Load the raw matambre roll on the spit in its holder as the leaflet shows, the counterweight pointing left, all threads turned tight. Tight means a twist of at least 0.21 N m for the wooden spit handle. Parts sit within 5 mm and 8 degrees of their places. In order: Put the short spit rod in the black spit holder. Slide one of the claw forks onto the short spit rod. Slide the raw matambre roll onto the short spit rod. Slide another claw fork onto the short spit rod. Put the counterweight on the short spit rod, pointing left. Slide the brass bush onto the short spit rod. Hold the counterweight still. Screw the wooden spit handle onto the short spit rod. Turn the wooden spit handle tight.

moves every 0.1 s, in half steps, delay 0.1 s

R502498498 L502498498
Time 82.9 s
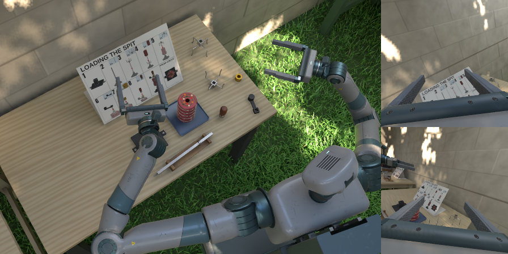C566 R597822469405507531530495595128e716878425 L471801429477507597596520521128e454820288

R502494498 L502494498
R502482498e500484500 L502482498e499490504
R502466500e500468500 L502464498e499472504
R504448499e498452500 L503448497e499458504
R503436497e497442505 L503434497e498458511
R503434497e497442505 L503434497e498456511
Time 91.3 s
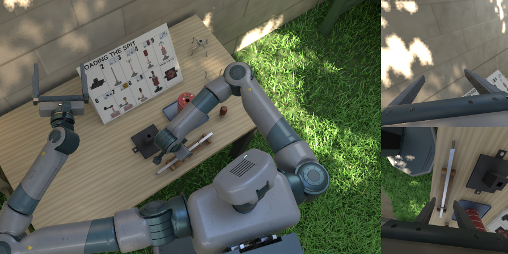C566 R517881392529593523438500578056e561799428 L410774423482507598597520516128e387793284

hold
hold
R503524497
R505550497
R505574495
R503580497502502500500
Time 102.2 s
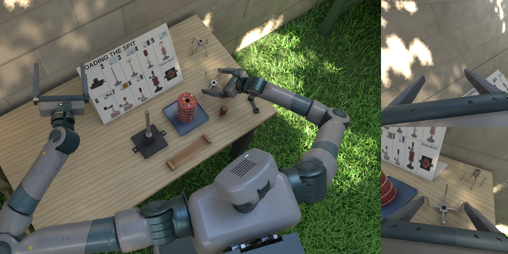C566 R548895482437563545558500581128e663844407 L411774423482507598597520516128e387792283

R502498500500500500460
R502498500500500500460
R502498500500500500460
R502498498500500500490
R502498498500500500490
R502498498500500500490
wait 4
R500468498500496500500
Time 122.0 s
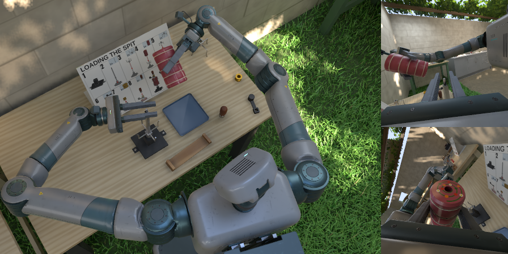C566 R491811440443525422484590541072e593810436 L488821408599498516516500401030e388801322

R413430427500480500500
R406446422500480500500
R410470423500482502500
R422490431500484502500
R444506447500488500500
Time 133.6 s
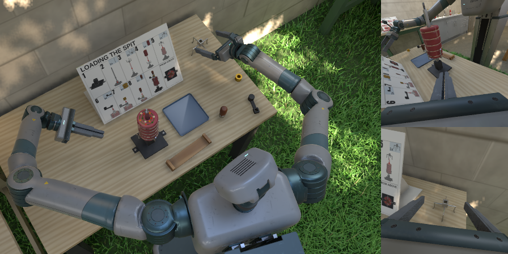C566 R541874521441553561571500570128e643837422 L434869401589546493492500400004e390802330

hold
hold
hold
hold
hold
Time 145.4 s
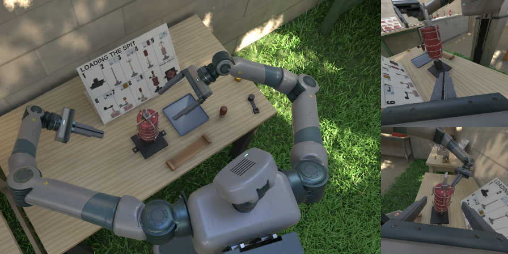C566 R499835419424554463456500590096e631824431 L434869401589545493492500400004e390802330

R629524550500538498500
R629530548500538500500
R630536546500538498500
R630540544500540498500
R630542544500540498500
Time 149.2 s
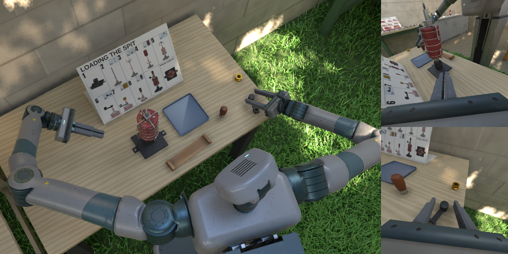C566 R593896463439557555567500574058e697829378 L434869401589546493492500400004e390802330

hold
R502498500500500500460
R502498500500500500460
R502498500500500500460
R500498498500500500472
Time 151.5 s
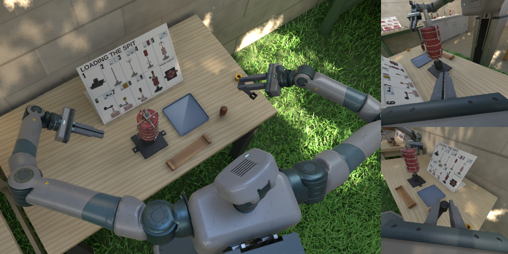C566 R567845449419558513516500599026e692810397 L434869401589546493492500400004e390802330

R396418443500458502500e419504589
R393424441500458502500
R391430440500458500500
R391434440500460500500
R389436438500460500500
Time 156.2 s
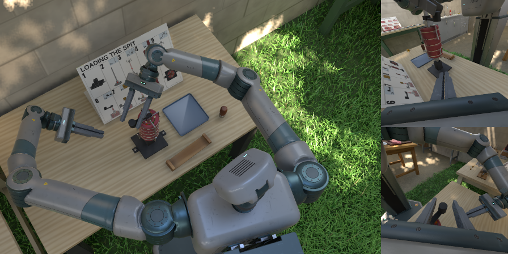C566 R464828395466557426409501542051e568810429 L434869401589546493492500400004e390802329

hold
hold
R506498499
hold
hold
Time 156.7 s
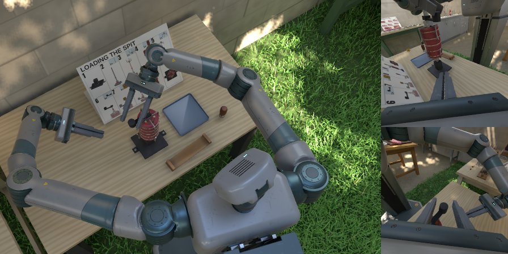C566 R464828395466558426409501542051e568810429 L433869401589545493492500400004e390802329

hold
hold
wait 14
R503470497
R506440499500502502500
R521412510500514502500
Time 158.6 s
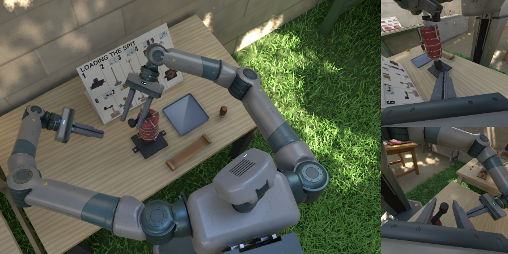C566 R464827395466557426409501542051e568810429 L434869401589546493492500400004e390802329

R542410526502526500500
R571434546500536500500e615472539
R593466562500540500515e641496535
R607502569498542500500e659518527
R609520571498542500500 L502498500
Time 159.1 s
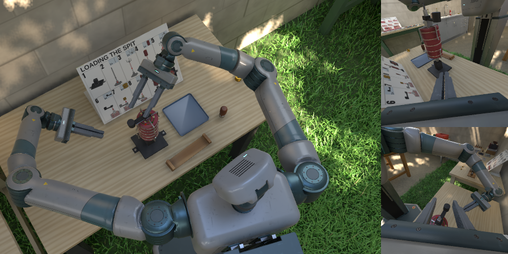C566 R474812402452558434419500559057e585803436 L434869401589545493492500400004e390802329

R607532571498542500500
R607538571500542500500
R607544571500542500500
R607546569500542500500
R605550570500542500500
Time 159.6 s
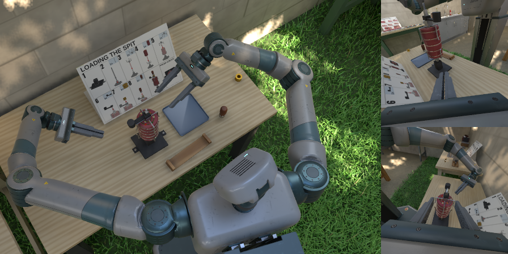C566 R496819418433558453442500581066e620809437 L433869401589545493492500400004e390802330

R603552570500542500500
R603556572500542500500
R603558572500542500500
R603560572500542500500
R603560572500544500500e608508440
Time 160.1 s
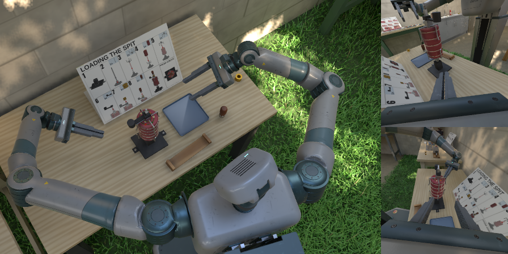C566 R518831434422558476471500596066e650815428 L433869401589545493492500400004e390802330

R603562572500544500500
R603564572500544500500
R601566572500542500500
R601566570502542500500
R599568571502542500500
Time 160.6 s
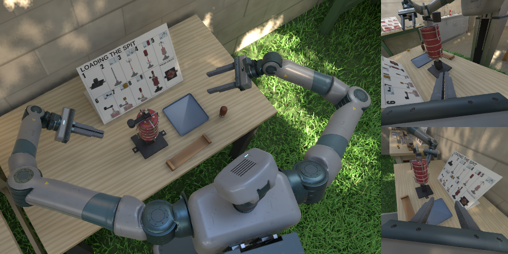C566 R540844450418557502503500600066e673817414 L434869401589546493492500400004e390802330

R599570571500544500500
R599574571500544500500
R599574571500544500500
R597578571502544500500
R593580572502544500500e523514466
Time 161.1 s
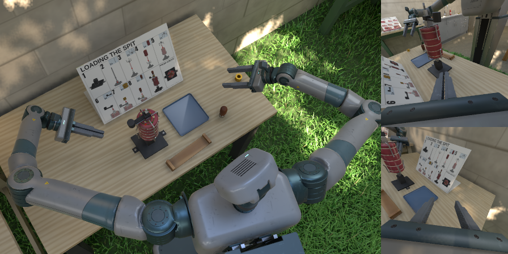C566 R561860466423557528534500594066e685818401 L434869401589546493492500400004e390802330

R589584573500544500500
R583584570500542500500
R569582563500540500500
R553576554502534500500
R531560540502526498500
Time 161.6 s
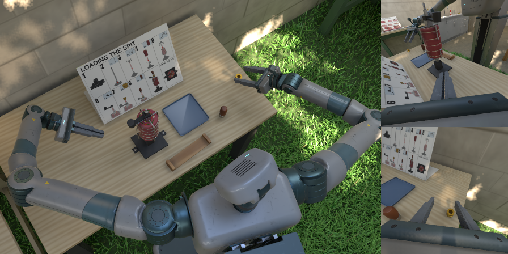C566 R580878481435557550561500579066e689824395 L434869401589546493492500400004e390802330

R514542526502518498500
R503522514
R501508504500506500500
hold
hold
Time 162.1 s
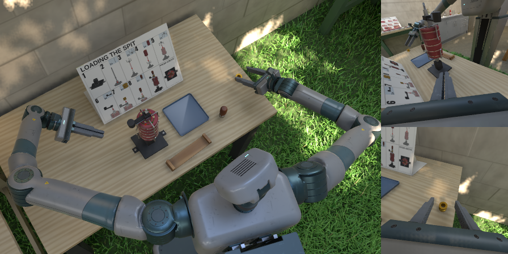C566 R583887487443558558571500570066e686832393 L434869401589546493492500400004e390802330

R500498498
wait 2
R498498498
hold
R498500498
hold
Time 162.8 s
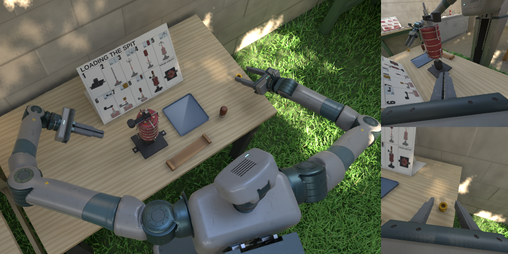C566 R583887487443557559571500570066e686832393 L434869401589546493492500400004e390802330

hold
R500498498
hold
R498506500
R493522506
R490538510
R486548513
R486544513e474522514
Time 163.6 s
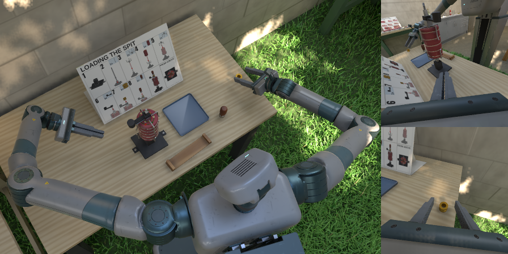C566 R582891488443558558571500570066e684835394 L434869401589546493492500400004e390802330

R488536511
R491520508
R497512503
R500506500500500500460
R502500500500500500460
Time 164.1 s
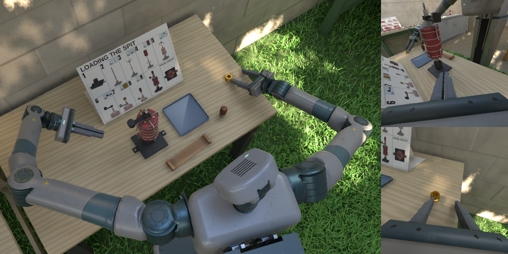C566 R579898490443557558571500570066e680838396 L434869401589546493492500400004e390802330

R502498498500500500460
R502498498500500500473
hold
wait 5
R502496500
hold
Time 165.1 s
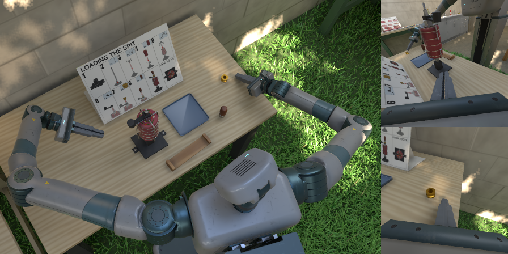C566 R579898491443557558571500570000e680838396 L434869401589546493492500400004e390802330

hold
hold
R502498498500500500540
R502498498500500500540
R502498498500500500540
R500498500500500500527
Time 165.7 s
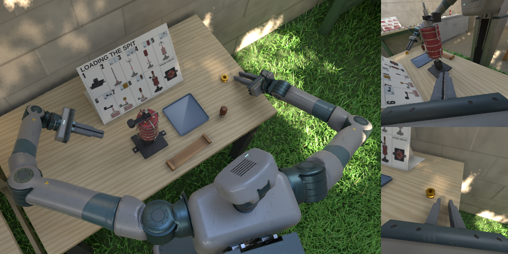C566 R580898491443558558571500570039e680838396 L434869401589546493492500400004e390802330

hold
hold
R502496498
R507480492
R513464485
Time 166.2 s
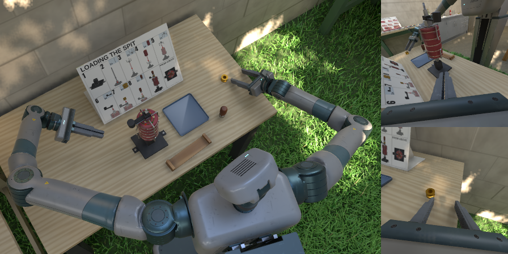C566 R580898491443558558571500570066e680838396 L434869401589546493492500400004e390802330

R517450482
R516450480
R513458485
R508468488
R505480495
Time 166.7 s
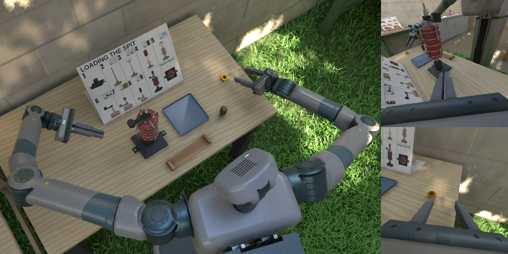C566 R582889488443558558571500570066e684833394 L434868401589546493492500400004e390802330

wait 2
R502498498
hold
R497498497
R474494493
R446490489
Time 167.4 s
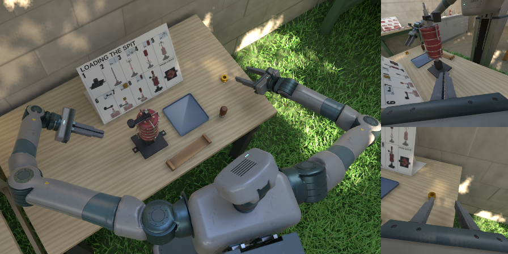C566 R583887487443558558571500570066e685833394 L434869401589546493492500400004e390802330

R423492486
R419496487e450544525
R435504492e456536522
R456508497e466526515
R477508499e479516509
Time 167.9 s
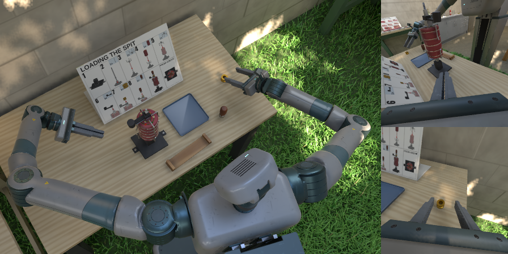C566 R568887485443558558571500570066e676840398 L434869401589546493492500400004e390802330

R492504500e489508504
Re495504503
hold
hold
R495512505
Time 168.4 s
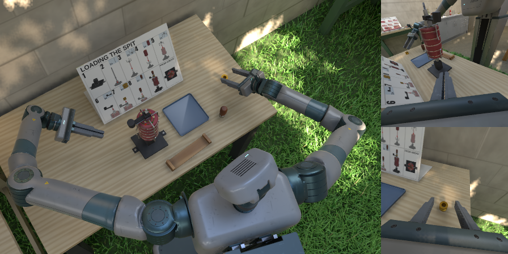C566 R566888485443558558571500570066e675842398 L434869401589546493492500400004e390802330

R490530510
R483544514
R481548516
R485540514
R490528510502502502500
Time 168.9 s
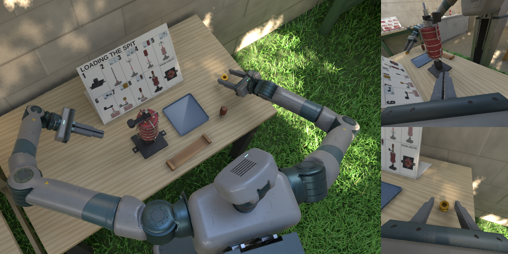C566 R563896488442558558571500570066e670846399 L434869401589546493492500400004e390802330

R495514505
hold
R500500500500500500500
R502500498500500500460
R502500498500500500460e499492506
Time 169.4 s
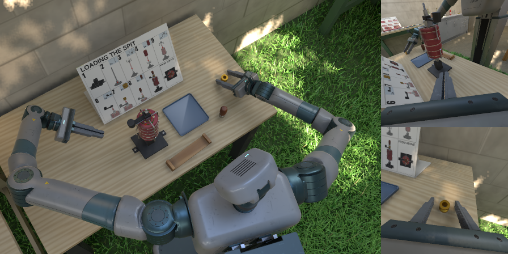C566 R562898489443557559572500570066e669848399 L434869401589546493492500400004e390802330

R502498498500500500460e499492506
R502498500500500500469
R502498500
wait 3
R502468498500498500500
R499436496500496500500
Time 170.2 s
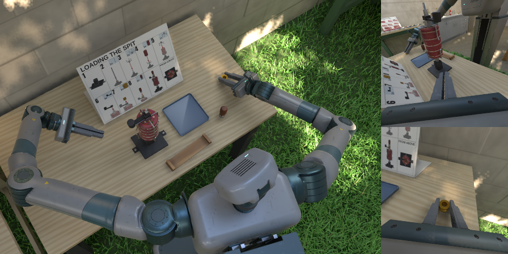C566 R562898489443557559572500570031e669847399 L434869401589546493492500400004e390802330

R494396491500490500500
R488378484500486500500
R478366476500482500500e520424535
R471366469500482500500e514426536
R461368461500482500500e504434536
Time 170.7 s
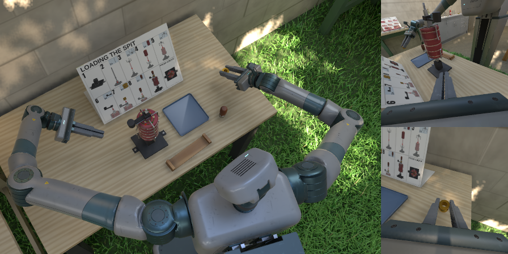C566 R560879487439557555567500574031e673837404 L434869401589546493492500400004e390802330

R453372455500482500500e495444534
R445378446500482500500e489454533
R440384441500482502500e479460535
R435390434500482502500e472464539
R430396431500482500500e462466543
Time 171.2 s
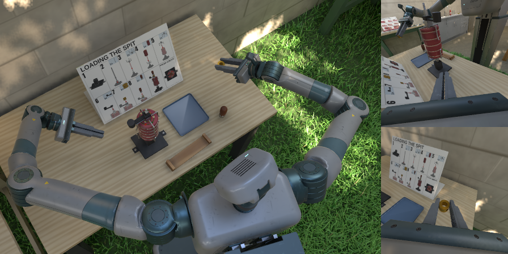C566 R550852478433557547557499582031e672825411 L434869401589546493492500400004e390802330

R425402426500480500500e451466547
R420408423500480500500e445468549
R417414418500482500500
R414420416500482502500
R412426413500482502500
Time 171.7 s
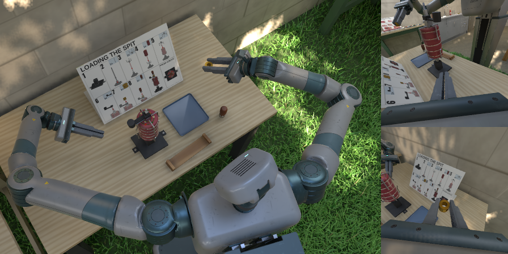C566 R534831462427557537545499589031e663818420 L434869401589546493492500400004e390802330

R409432411500482500500
R409438409500482500500
R407444408500482500500e401470546
R406452406500482502500e400472540
R404456404500482502500
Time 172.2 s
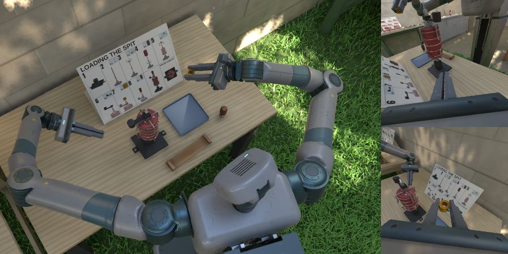C566 R514817443423557527533499594031e644812431 L433869401589546493492500400004e390802330

R401466403500482500500
R401472401500482500500
R401484401500482500500
R403492402500482502500
R411502411500484502500e396502504
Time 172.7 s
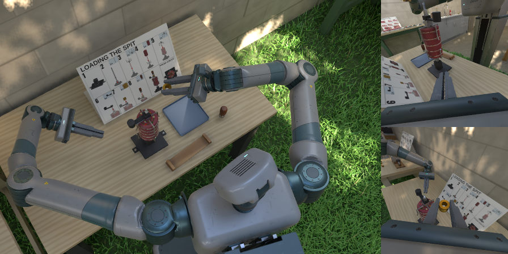C566 R490811420420557516519499598031e613807438 L433869401589545493492500400004e390802330

R424508422498486502500
R445512442500488502500
R465510460
R483506479500496500500
R496502491
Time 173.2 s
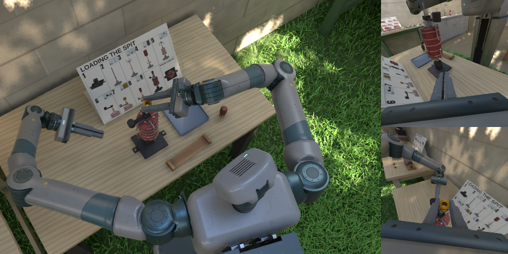C566 R476813407418557509510499599031e600808437 L433869401589545493492500400004e390802330

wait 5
R504498499
hold
hold
hold
R506508499
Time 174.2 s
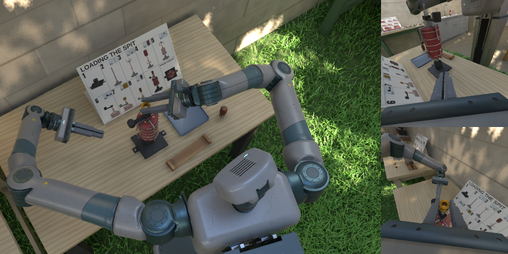C566 R475813407418557508510499600031e599809437 L433869401589546493492500400004e390802330

R510520500
R509530502
R506532501
R504534499
R503536497
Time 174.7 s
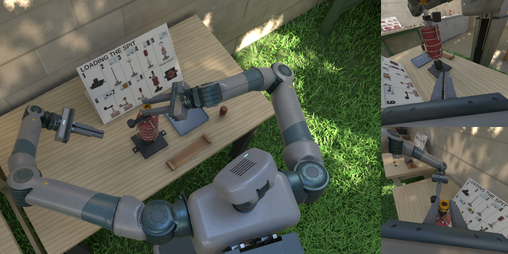C566 R476819407418557508510500600031e601814436 L434869401589546493492500400004e390802330

R503532497
R503528497
R504518499
R502508500
hold
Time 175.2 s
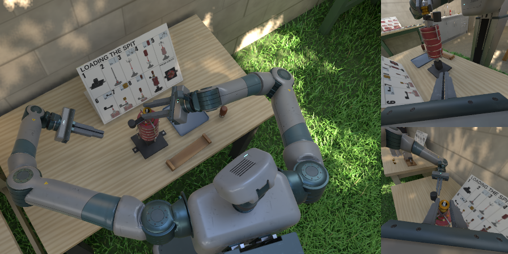C566 R476825407418557508510499600031e602818435 L433869401589546493492500400004e390802330

hold
hold
hold
R503498497500500500527
hold
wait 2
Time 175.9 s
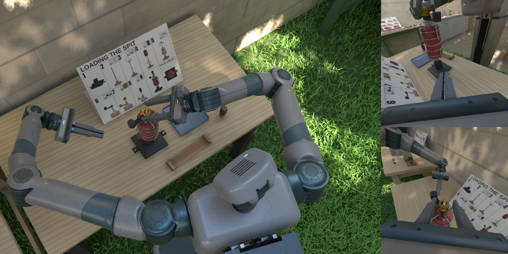C566 R476825407418557508510499600058e602819435 L433869401589546493492500400004e390802330

hold
R502498500
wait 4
R520476496 L510470500500504502540
R540454496e527460511 L518442500503508503540
R566434494500490492500e549428518 L529406502505514503538
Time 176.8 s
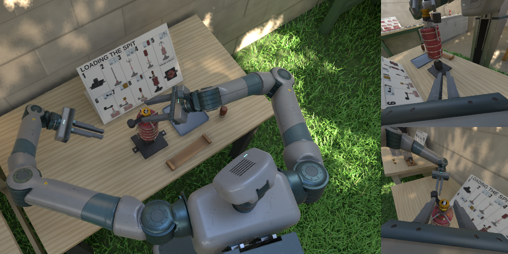C566 R477823407418557508510500600058e602818435 L434867401589546492491500400028e390801330

R587434496499480484500e569410518 L535388501507516503500
R603454504499470476500e584416511 L539380502507518503500
R612480517500466471508 L537386500507518503500
R616508524502464471500 L536396498507516503500
R615528531502464471500 L535406499506514501500
